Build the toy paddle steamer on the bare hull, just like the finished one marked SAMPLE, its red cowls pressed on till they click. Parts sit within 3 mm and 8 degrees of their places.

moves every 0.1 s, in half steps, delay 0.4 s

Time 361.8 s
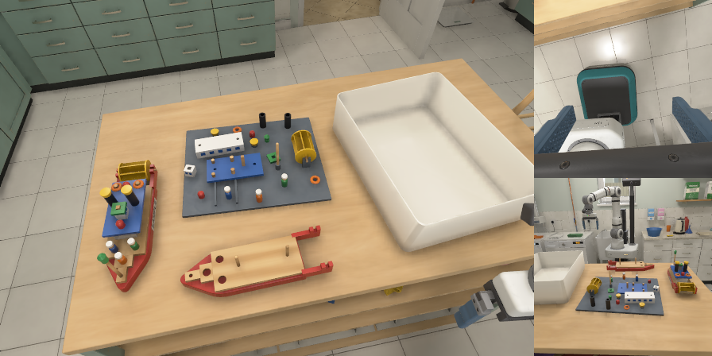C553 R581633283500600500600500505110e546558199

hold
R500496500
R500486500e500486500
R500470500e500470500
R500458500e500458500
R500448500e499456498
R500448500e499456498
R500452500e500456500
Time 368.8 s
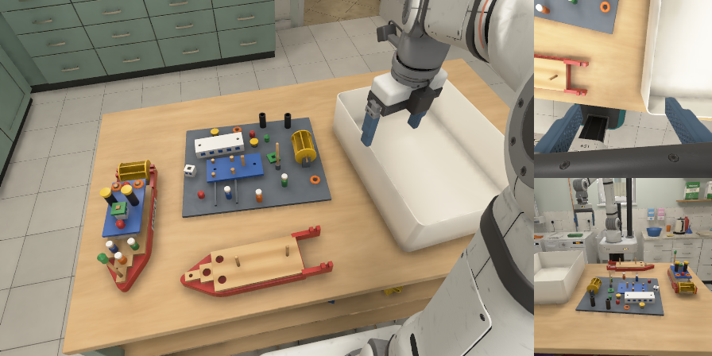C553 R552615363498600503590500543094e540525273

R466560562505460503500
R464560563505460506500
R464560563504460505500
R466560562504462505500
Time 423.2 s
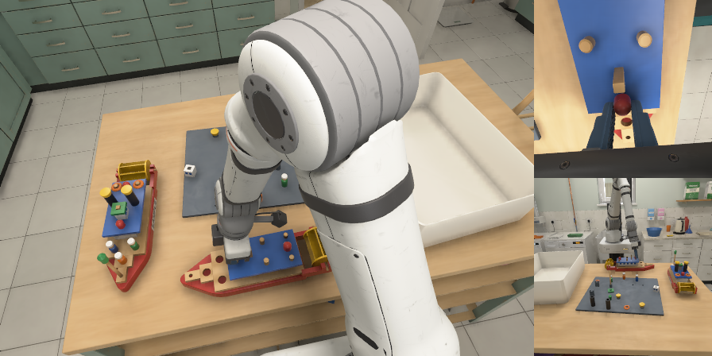C553 R473676330484599497520500402018e508536298

hold
R500498500
R502498499
R502500499
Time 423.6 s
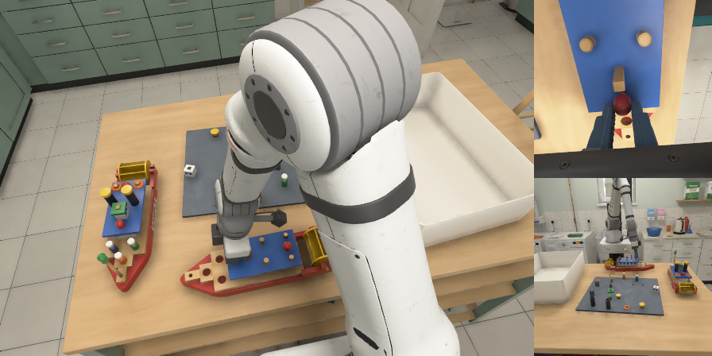C553 R472675330483599497519500402018e509536297

R502506499
R500510500
R500512500
R500508500
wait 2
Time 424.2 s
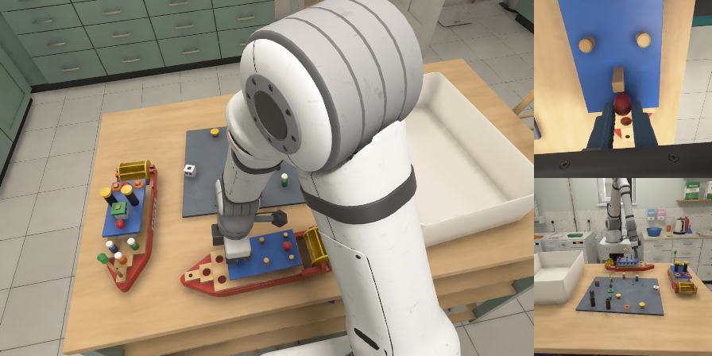C553 R473676330483599497520500402018e509536297

hold
hold
hold
R502500499
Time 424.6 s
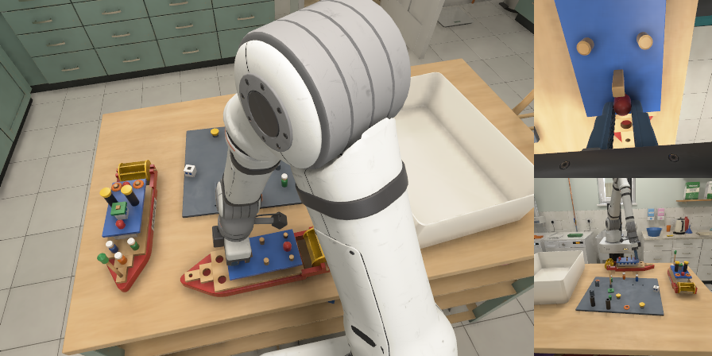C553 R473677330483599497520500402018e508537299

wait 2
R500500497500500500510
R500500497500500500508
hold
R500500500
R498496501
R500486503498500504500
R498476501498498507500
R500474500
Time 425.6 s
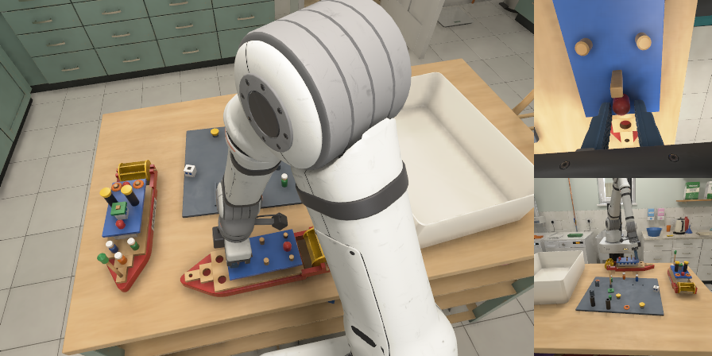C553 R473677330483599497520500402025e508537299

R500478500
R500488500
hold
hold
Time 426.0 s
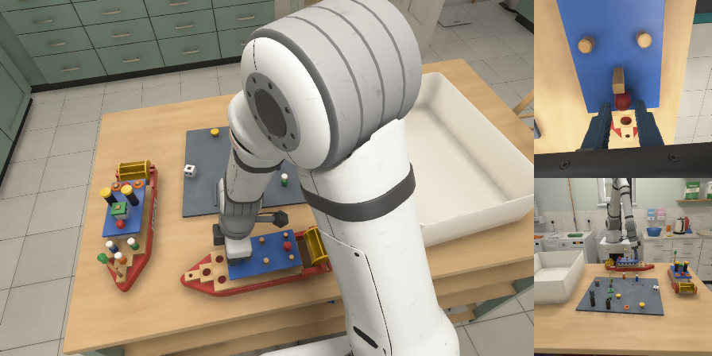C553 R473675330481598496520500402026e510536297

R500500500500500500474
hold
hold
hold
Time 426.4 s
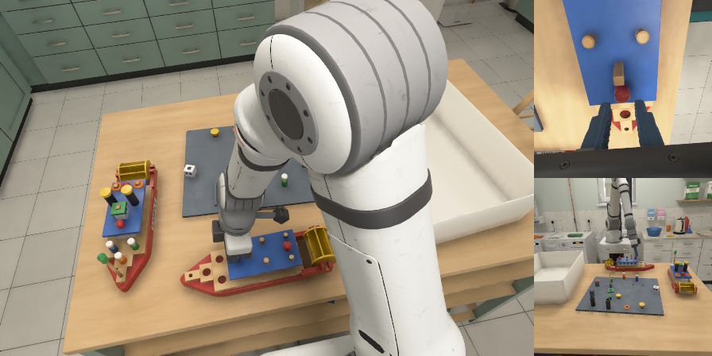C553 R473672330480598496520500402026e511534295

hold
hold
hold
R500504500
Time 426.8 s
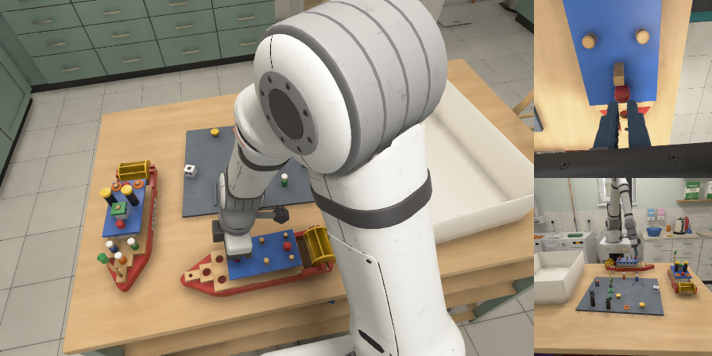C553 R473672330480598496520500402004e511534295

R500510500
R500512500
R500510500
R499514498
R499518498
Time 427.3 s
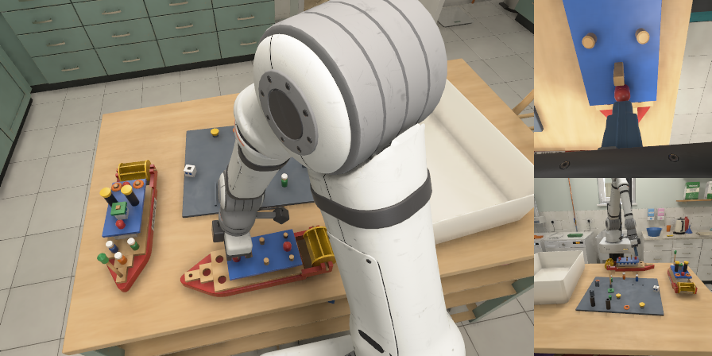C553 R473672330480598496520500402000e511534296

hold
hold
R500510500
R500504500
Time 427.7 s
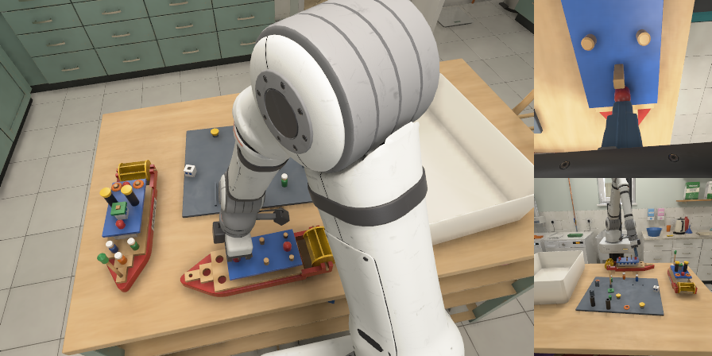C553 R473673330480598496520500402000e510535297

R500498500
R500492500500502500526
hold
hold
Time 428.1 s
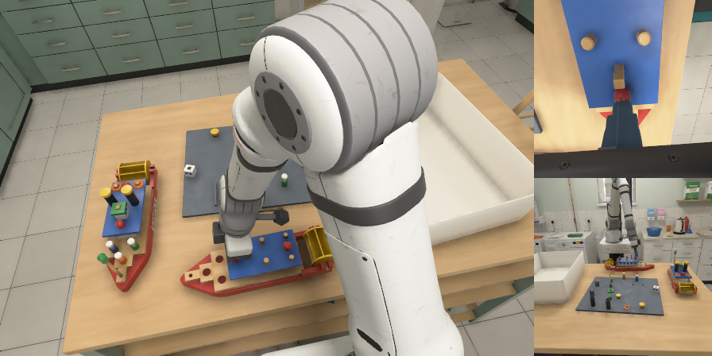C553 R473674330480598496521500402000e510535297

hold
hold
hold
hold
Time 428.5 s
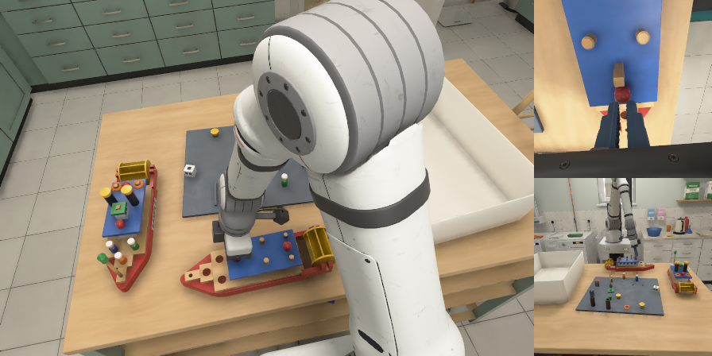C553 R473673330480598496520500402007e511534296

R500508500
R502520499
R503524500
R503520500
R501512502
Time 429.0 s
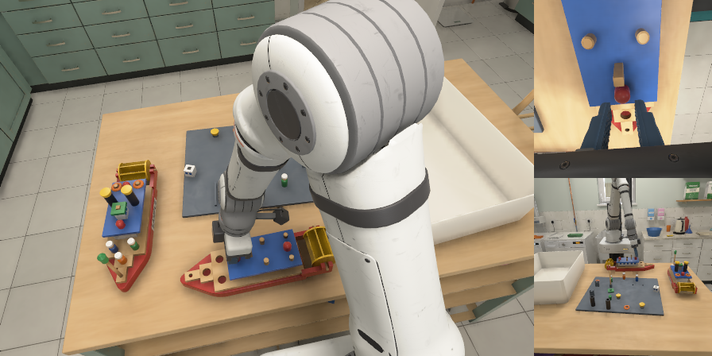C553 R473673330480598496520500402026e511534296

R500506500
hold
hold
R500500500500500500474
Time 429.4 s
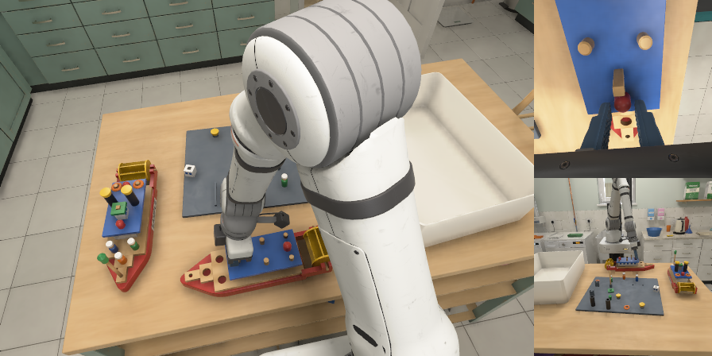C553 R473677330480598496520500402026e509536299

hold
hold
hold
R500500500
hold
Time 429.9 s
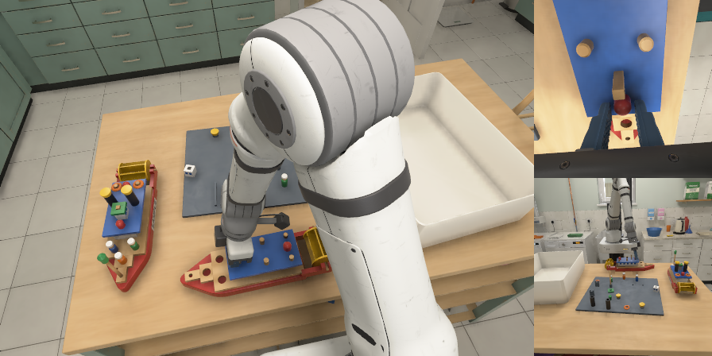C553 R473678330480598496520500402026e509537299

hold
R500498500
hold
R500496500
hold
hold
R500498500
R500500500500500500510
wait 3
R502496499
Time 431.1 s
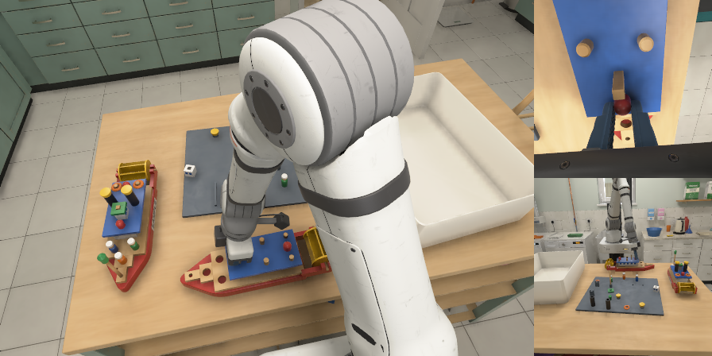C553 R473678330480598496520500402018e508537299

R502480499
R500458500
R500430500
R497416505500500500511
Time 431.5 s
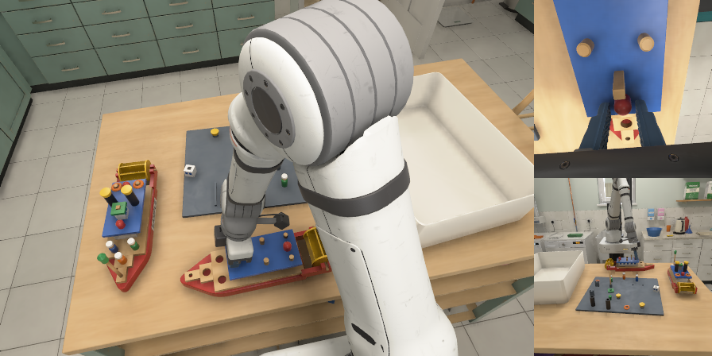C553 R473678330480598496520500402028e508537299

R483434530500502500500
R467468561500504497500
R455502587501510494500
R451522595501514492500
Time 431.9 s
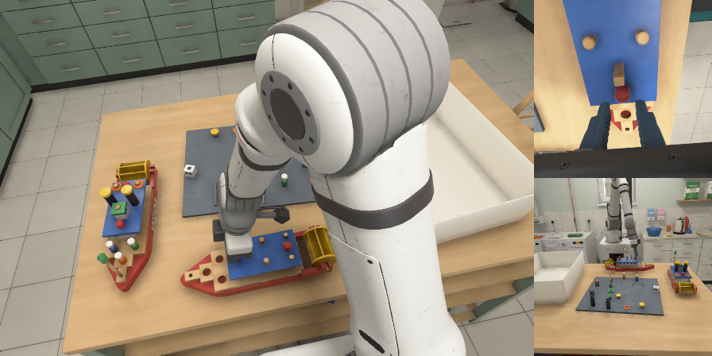C553 R473670330480598496520500402028e513533293

R451530595501516492500
R451530595502516493500
R451530595502518493500
R451530595502518493500
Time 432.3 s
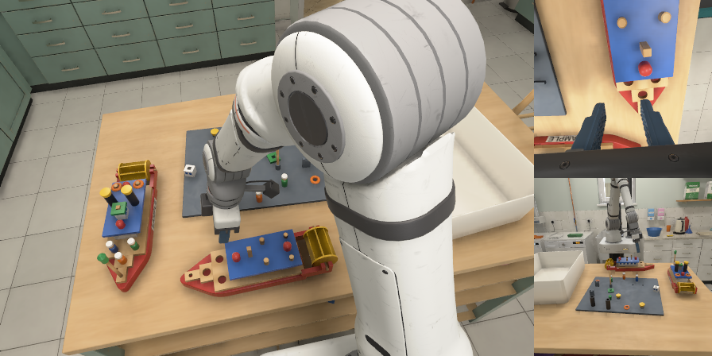C553 R467661341482598497516500401039e513533294

R451530595502518493500
R451530595501516492500
R451530595499516493500
R451530595499516493500
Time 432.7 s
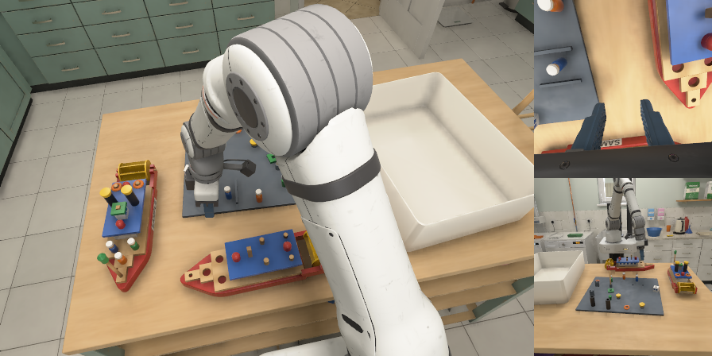C553 R458667360488599499505500400039e503543308

R451530595502518493500
R451530592502518493500
R453530588501514494500
R458528581499510496500
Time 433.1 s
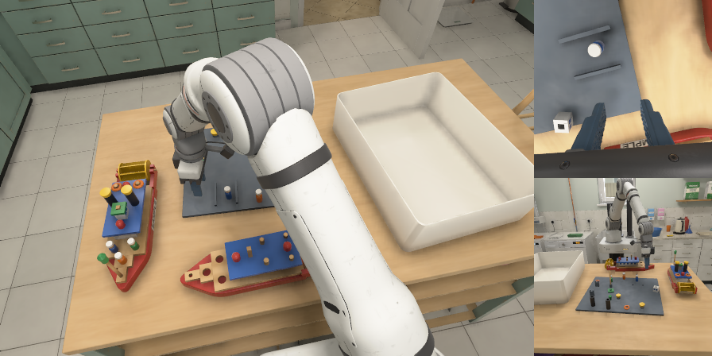C553 R448673380493600500493499400039e494558321

R471530555
R484530528
R495520509
hold
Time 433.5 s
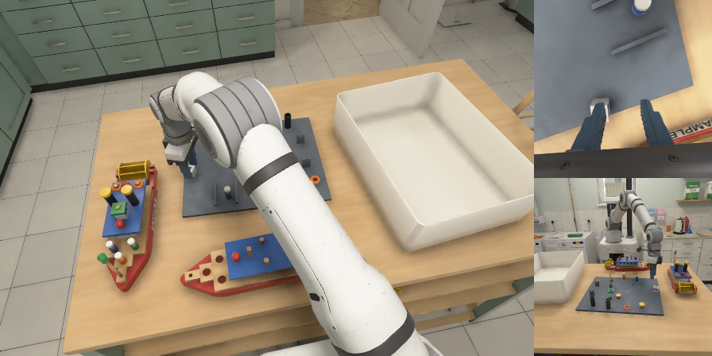C553 R438679399499600500481500402039e486578332

R498500501
hold
R499502498
R500516500
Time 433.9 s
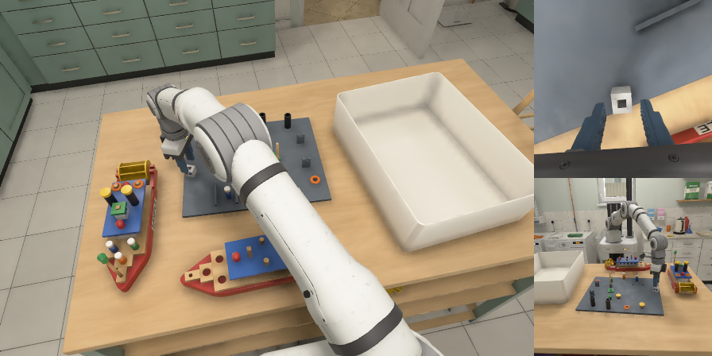C553 R434685407500600499479499402039e484591337

R500532500
R500536500
R500528500
hold
R502504499
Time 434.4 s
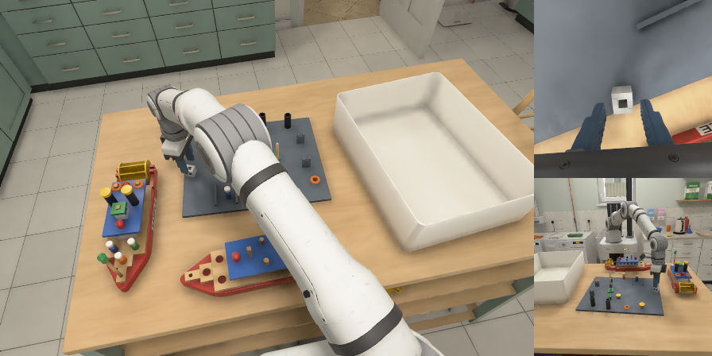C553 R434686407499600500479500402039e483592337

hold
R500500500500502500461
hold
hold
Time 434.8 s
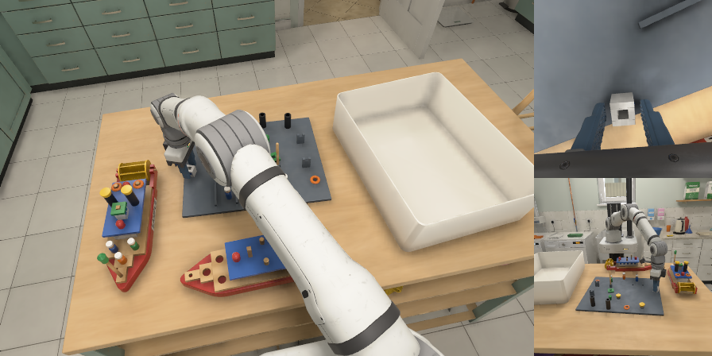C553 R434692407500600500479500402039e483595338

hold
hold
hold
R500490497
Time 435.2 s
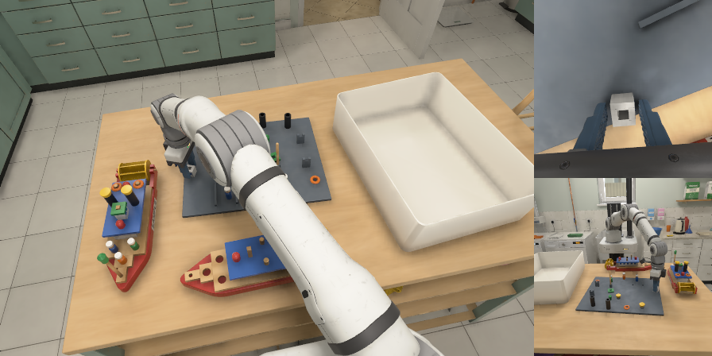C553 R434692407499600500478500402031e483595338

R502472496
R512456483502496499500
R528446459500492500500
R543448433500490500500
R555456416500488500500
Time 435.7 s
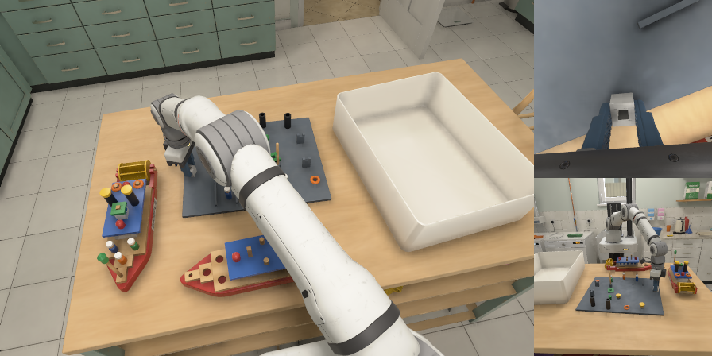C553 R434692407500600500478500402024e483595338

R560468409499484498500
R562472405499484498500
R562472405499484498500
R562470405499484498500
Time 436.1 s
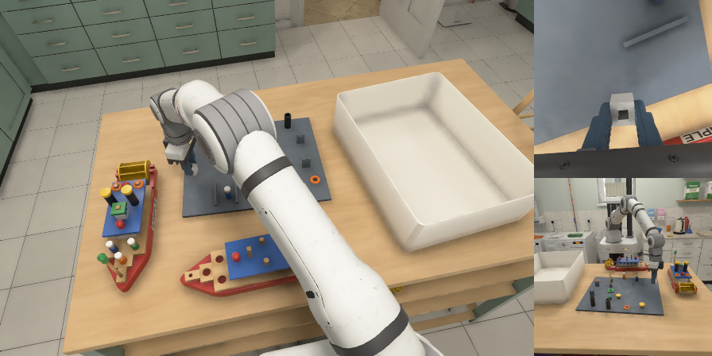C553 R438683401499600500481500402024e486579333

R563472407497482500500
R563472407497482500500
R563472407499484498500
R560472406500484500500
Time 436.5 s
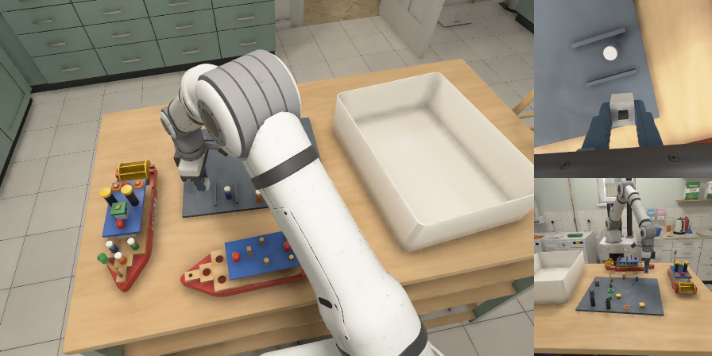C553 R451676380500600501493501400024e493559321

R560472406500484500500
R561472408499484498500
R560472409499486498500
R557474415499488498500
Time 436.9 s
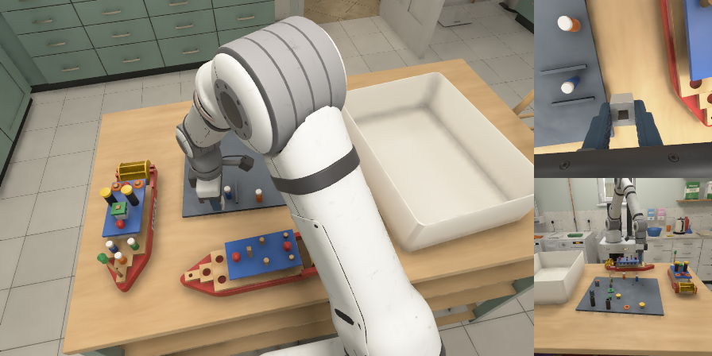C553 R464670361500600500505500400024e502545309

R545486432497492500500
R527506460
R510518484
R502512496
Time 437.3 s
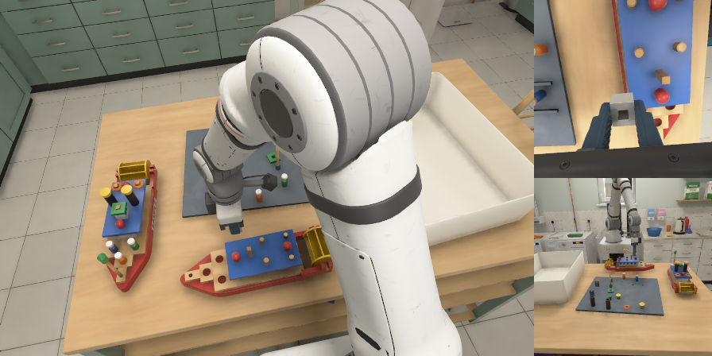C553 R475666344500600501515501401024e511534295

hold
hold
hold
R500502500
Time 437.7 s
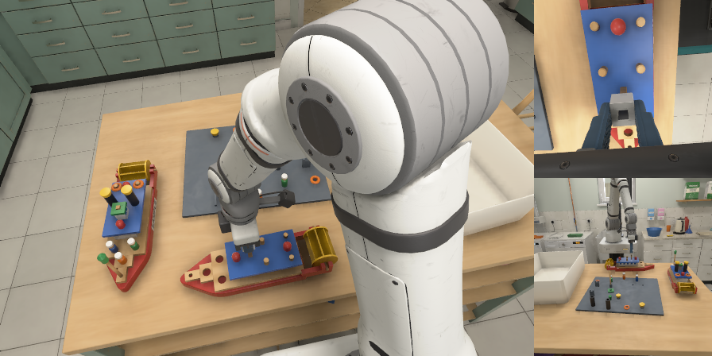C553 R482665332500600500520500402024e515531289

R502506499501500502500
R502508499
R500508500
R500506500
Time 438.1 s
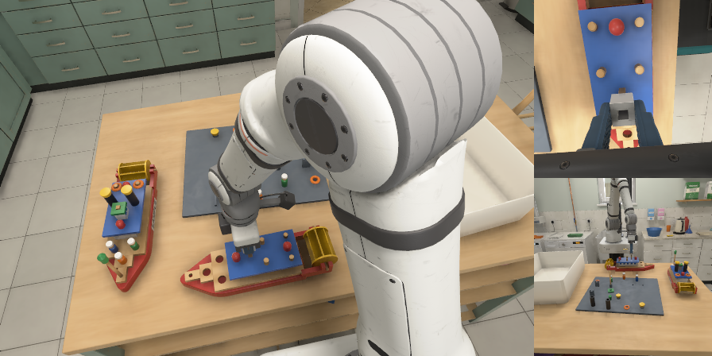C553 R482665332500600500520500402024e515531289

R497504500
R499502498
hold
R502502499
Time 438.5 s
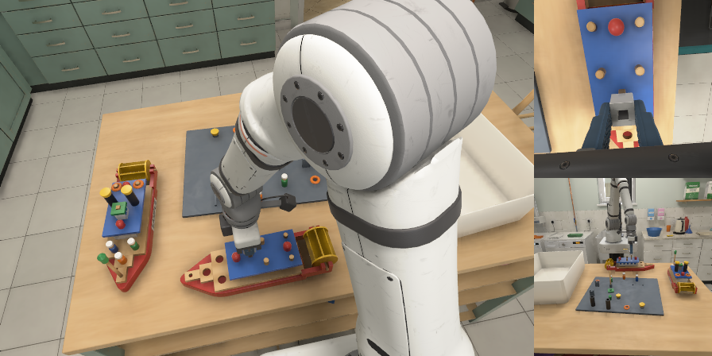C553 R483667332499600500520500402024e515531290

R503504500
hold
R501504502
R500506503
